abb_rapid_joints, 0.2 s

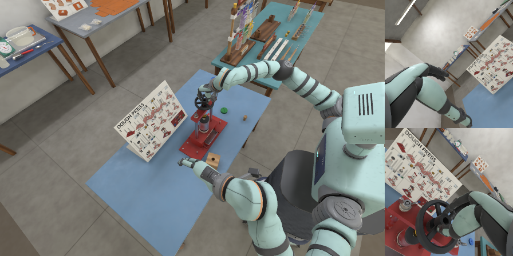R joints 118 40 -79 64 105 -101 99, 677 -91 348, 0 2 -100, 95 -30 0, 19, tips 12 23 105, 19 55 105, 3 54 104. L joints 101 96 -47 103 112 -79 51, 547 314 500, 40 -9 -91, -89 19 -41, 81, tips 13 10 103, 18 -89 104, 3 -89 105. Torso joints 177. Base. Camera 459 478 1019, 26 -49 -83, -92 -40 -5
T_ROB_R: MoveAbsJ [118.0,40.3,-79.2,64.2,105.5,-100.7,98.6], vmax, fine, tool0;
T_ROB_R: g_MoveTo 19.2;
T_ROB_R: Set_thumb [12.5,22.6,104.5];
T_ROB_R: Set_index [18.8,54.6,105.1];
T_ROB_R: Set_middle [2.8,54.2,104.4];
T_ROB_L: MoveAbsJ [101.4,95.6,-46.9,103.1,111.6,-78.6,50.6], vmax, fine, tool0;
T_ROB_L: g_MoveTo 80.6;
T_ROB_L: Set_thumb [12.9,10.4,103.2];
T_ROB_L: Set_index [18.1,-89.3,104.1];
T_ROB_L: Set_middle [3.4,-89.2,105.2];
Set_torso [176.9];
Set_base [0.0,0.0,0.0];

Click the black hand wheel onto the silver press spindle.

T_ROB_R: MoveAbsJ [117.7,40.4,-79.3,64.7,105.2,-100.5,98.9], vmax, fine, tool0;
T_ROB_R: g_MoveTo 4.5;
T_ROB_R: Set_thumb [14.9,42.6,98.5];
T_ROB_R: Set_index [17.3,41.1,100.4];
T_ROB_R: Set_middle [3.6,46.8,101.2];
T_ROB_L: g_MoveTo 80.5;
T_ROB_L: Set_thumb [13.1,10.2,103.4];
T_ROB_L: Set_index [18.0,-89.4,104.6];
T_ROB_L: Set_middle [3.5,-89.4,105.2];
Set_base [0.1,-0.2,0.0];
